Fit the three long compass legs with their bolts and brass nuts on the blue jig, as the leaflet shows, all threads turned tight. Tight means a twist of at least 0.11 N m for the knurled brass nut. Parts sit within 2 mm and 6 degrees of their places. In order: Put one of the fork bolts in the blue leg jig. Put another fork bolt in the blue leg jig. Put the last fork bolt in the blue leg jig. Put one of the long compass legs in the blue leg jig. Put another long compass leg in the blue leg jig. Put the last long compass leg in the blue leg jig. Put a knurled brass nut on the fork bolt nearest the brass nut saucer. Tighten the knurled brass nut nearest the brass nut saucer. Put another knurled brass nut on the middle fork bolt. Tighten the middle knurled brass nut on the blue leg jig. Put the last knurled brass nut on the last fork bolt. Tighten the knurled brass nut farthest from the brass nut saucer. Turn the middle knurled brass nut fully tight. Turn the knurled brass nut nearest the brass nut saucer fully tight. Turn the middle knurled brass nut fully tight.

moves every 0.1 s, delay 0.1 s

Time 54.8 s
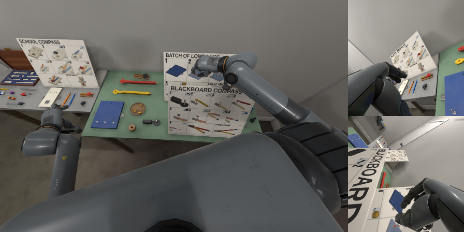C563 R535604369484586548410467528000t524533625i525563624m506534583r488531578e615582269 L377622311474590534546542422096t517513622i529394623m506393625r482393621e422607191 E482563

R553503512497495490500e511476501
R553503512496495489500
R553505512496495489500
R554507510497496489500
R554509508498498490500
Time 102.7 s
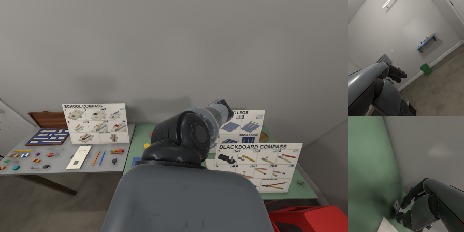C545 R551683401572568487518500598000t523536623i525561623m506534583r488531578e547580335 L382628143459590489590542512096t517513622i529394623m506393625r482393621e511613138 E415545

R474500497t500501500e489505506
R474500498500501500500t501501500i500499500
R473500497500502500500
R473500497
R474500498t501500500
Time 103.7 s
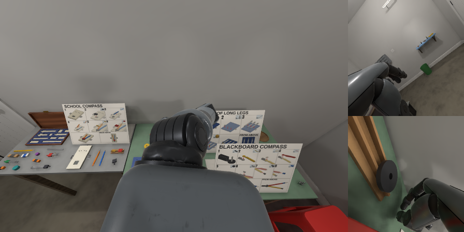C545 R523683398571568484521500598000t524538622i525558622m506534583r488531578e535588339 L382628143459590489590542512096t517513622i529394623m506393625r482393621e511613138 E415545

R495502499
hold
hold
hold
R501495498500502500500
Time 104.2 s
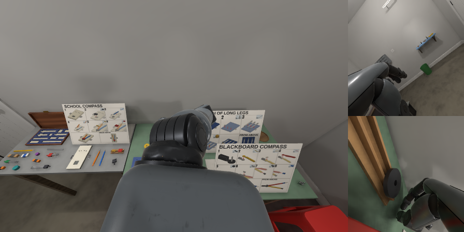C545 R521684398571568484522500598000t524538622i525558622m506534583r488531578e533589339 L382628143459590489590542512096t517513622i529394623m506393625r482393621e511613138 E415545

R500490496500505500500
R500486494500507500500
R500485494500507500500e504492503
R500488495500506500500
R501491496500505500500
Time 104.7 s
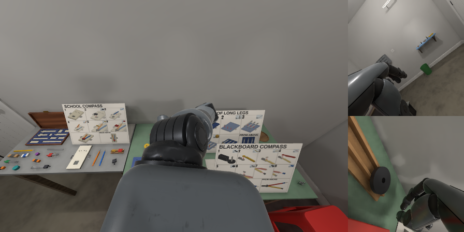C545 R521677395569569477532500595000t524538622i525558622m506534583r488531578e536586339 L382628143459590489590542512096t517513622i529394623m506393625r482393621e511613138 E415545

R500495498
hold
hold
hold
Re502514490
Re504528478
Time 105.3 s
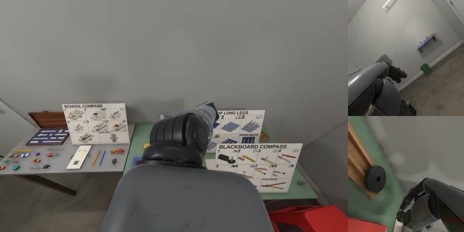C545 R521676395568569475534500594000t524538622i525558622m506534583r488531578e536585339 L382628143459590489590542512096t517513622i529394623m506393625r482393621e511613138 E415545

Re502533472
Re497532472
Re493531472
R501500500500500499500e489530473
Re485528473
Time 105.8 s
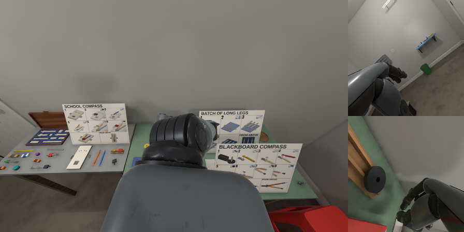C545 R521676395568569475535500594000t524538622i525558622m506534583r488531578e536601326 L382628143459590489590542512096t517513622i529394623m506393625r482393621e511613138 E415545

Re482526474
Re479523475
Re476521477
R500501499501500500500e474519478
R501501499e475515481
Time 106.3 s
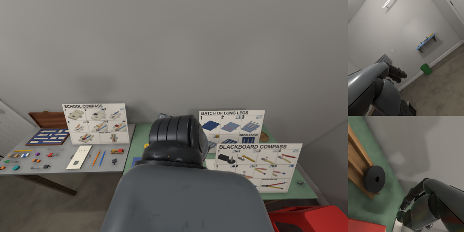C545 R521676395568568474535500594000t524538622i525558622m506534583r488531578e523616310 L382628143459590489590542512096t517513622i529394623m506393625r482393621e511613138 E415545

R501500499500500499500e484508490
R500500500e494503497
hold
hold
hold
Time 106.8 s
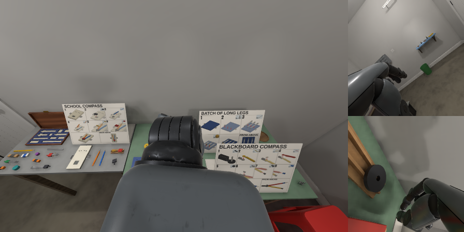C545 R521676394569568474535500594000t524538622i525558622m506534583r488531578e519618307 L382628143459590489590542512096t517513622i529394623m506393625r482393621e511613138 E415545

Rt499499501i500502501
Rt498488503i501514504m500501499r500501499
Rt496470504i503529505m500504496r500502497
Rt495461501i504539501m500506496r499506492
Rt495463496i503530497m500507495r499507492
Rt497476495i502518496m500505498
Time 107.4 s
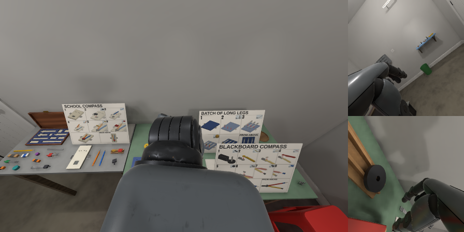C545 R521676394569568475535500594035t520511627i527588628m506538579r488533574e519618307 L382628143459590489590542512096t517513622i529394623m506393625r482393621e511613138 E415545

Rm500503498r500503498
Rr500502498
Rm500501499
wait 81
Rt500510502i500497501
Rt500515502i499491501
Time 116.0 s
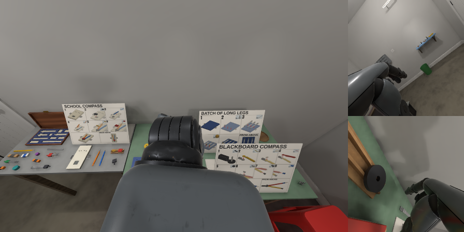C545 R521676394569568475535500594070t517487622i529605624m506544575r487540567e519618307 L382628143459590489590542512096t517513622i529394623m506393625r482393621e511613138 E415545

Rt500516497i499488501
Rt500512493i499488499
Rt500511487i499490493
Rt500512487i499488487
Rt500511491i499489486
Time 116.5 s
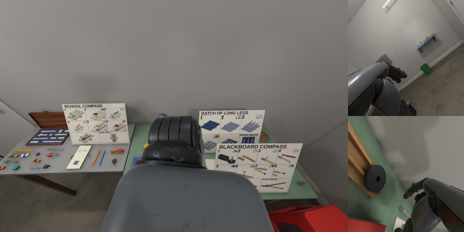C545 R521676394569568475535500594040t517509616i527588623m506544575r487540567e519618307 L382628143459590489590542512096t517513622i529394623m506393625r482393621e511613138 E415545

Rt500510496i499490491
Ri499490496
Rt500504500i499491499
Rt500502500
Ri500496500
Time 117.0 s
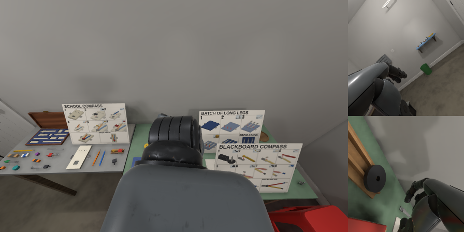C545 R521676394569568475535500594017t517523608i526569609m506544575r487540567e519618307 L382628143459590489590542512096t517513622i529394623m506393625r482393621e511613138 E415545

hold
Rt500502500
Rt500500499i500498499m500500499
Rt500503499i499495498m500500498r500500498
R502500500500500501500t500500499i500499500m500500499r500500499
R510502502501500503500t500503499i500498499m500500499r500500499
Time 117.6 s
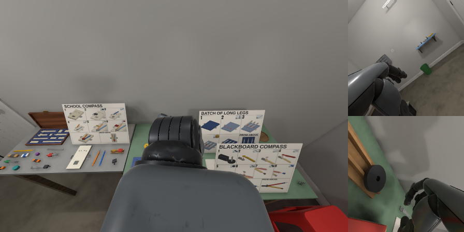C545 R522676395568568475535500594011t518526607i525563608m506544574r487540566e519618307 L382628143459590489590542512096t517513622i529394623m506393625r482393621e511613138 E415545

R519504503502500505500t500500501i500503501m500500501r500500501
R525504504503500507500t500500501
R527504505503500508500
R527505504503500508500
R526505504503500507500
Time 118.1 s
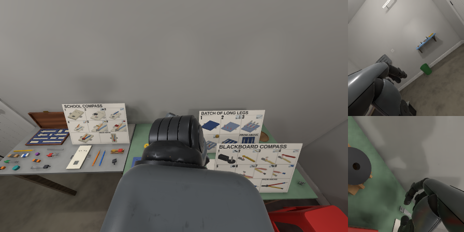C545 R534679397559577478535500594012t518526608i526566609m506544575r487540567e527617303 L382628143459590489590542512096t517513622i529394623m506393625r482393621e511613138 E415545

R526505505503500507500
R527505505503500508500
R527505504503500508500
R526505504503500507500
R523505504503500506500
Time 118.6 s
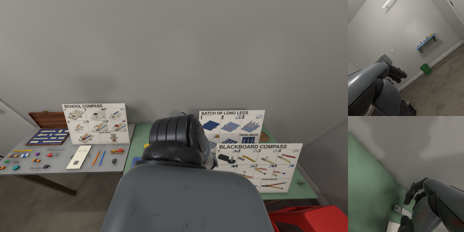C545 R546682399549585481535500594012t518526608i526566609m506544575r487540567e532615301 L382628143459590489590542512096t517513622i529394623m506393625r482393621e511613138 E415545

R517503503503500505500
R509501501
hold
hold
R500504500
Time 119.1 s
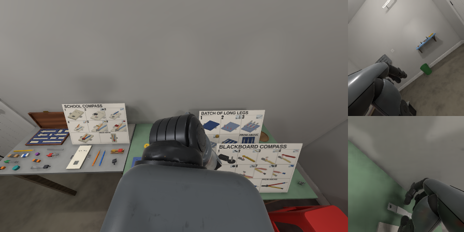C545 R552683400544588484535500594012t518526608i526566609m506544575r487540567e535614300 L382628143459590489590542512096t517513622i529394623m506393625r482393621e511613138 E415545

R500507500
R500508500
R501507500
R501506500
R500504500
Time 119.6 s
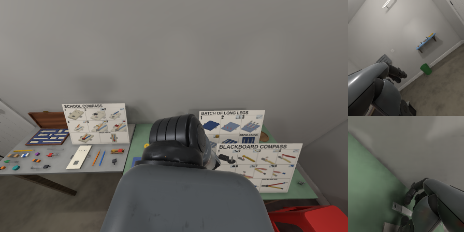C545 R553686400544588484535500593012t518526608i526566609m506544575r487540567e535614301 L382628143459590489590542512096t517513622i529394623m506393625r482393621e511613138 E415545

R500502500
hold
hold
Rt500503500i500497500
Rt500505500i500495500
hold
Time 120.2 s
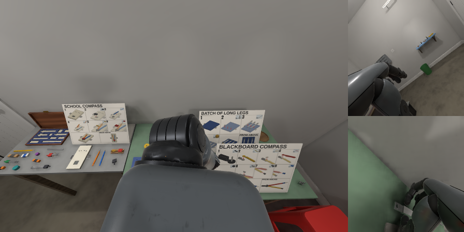C545 R553687400544588484535500594010t518528608i526564609m506544575r487540567e534615301 L382628143459590489590542512096t517513622i529394623m506393625r482393621e511613138 E415545

Ri500495500
Ri500495500
Rt500501500i500495500
Rt500499500i500500499
Rt501503498i500497498m500500499r500500499
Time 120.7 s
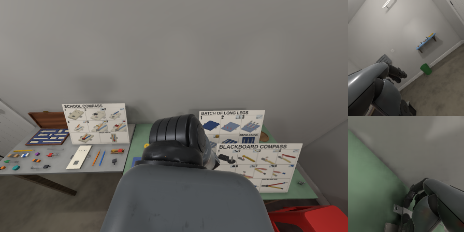C545 R553687400544588484535500594003t517531608i525558609m506544575r487540567e534615301 L382628143459590489590542512096t517513622i529394623m506393625r482393621e511613138 E415545

Rt501508496i499493495m500500497r500500497
Rt501507497
Rt501506498i500493497m500500497r500500497
Rm500500497r500500497
Rm500500497r500500497
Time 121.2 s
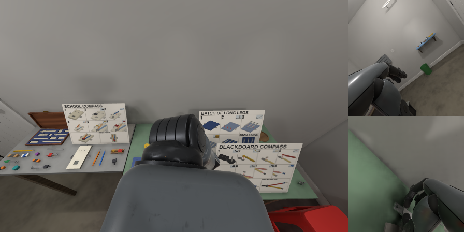C545 R553687400544588484535500594002t517532607i525557608m506544571r487540563e534615301 L382628143459590489590542512096t517513622i529394623m506393625r482393621e511613138 E415545

Rm500500497r500500497
hold
R499501500m500500497r500501497
R494500499
R487500499m500500497r500501498
R481500499t501507497i499493496r500501499
